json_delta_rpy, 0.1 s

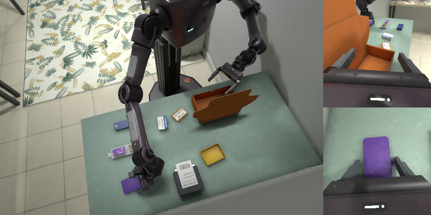R 479 -651 20, -15 -56 -82, -97 25 0, 86. L 371 -30 163, 5 -95 -32, -99 -1 -12, 110. Base. Camera 667 -555 1070, -38 22 -90, 60 80 -6

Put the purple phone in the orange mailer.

{"right": {"position": {"x": -0.5, "y": -0.2, "z": 0.0}, "grip": 0.42}}
